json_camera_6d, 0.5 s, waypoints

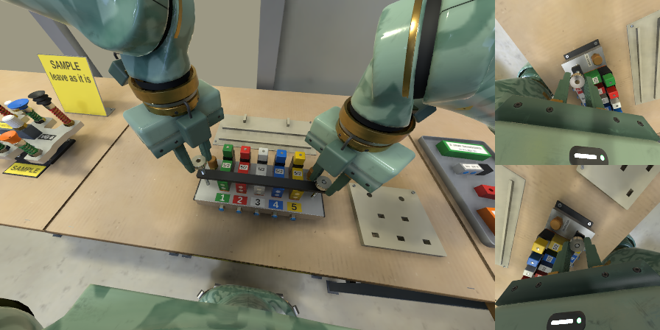R 139 30 299, 0 57 82, 59 66 -46, 26. L -91 -10 300, 0 57 82, 70 -58 41, 27. Base. Camera 365, 0 -58 -82
{"right": {"position": [0.139, 0.030, 0.299], "rotation": [0.810, -0.480, 0.336, 0.586, 0.665, -0.464], "gripper": 0.026}, "left": {"position": [-0.091, -0.010, 0.300], "rotation": [-0.710, -0.579, 0.402, 0.704, -0.579, 0.410], "gripper": 0.027}, "base": [0.000, 0.000, 0.000]}

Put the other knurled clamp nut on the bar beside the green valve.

{"right": {"position": [0.140, 0.030, 0.299], "rotation": [0.811, -0.479, 0.337, 0.585, 0.662, -0.468], "gripper": 0.000}, "left": {"position": [-0.090, -0.006, 0.308], "rotation": [-0.710, -0.579, 0.402, 0.705, -0.579, 0.411], "gripper": 0.000}, "base": [0.000, 0.001, 0.000]}
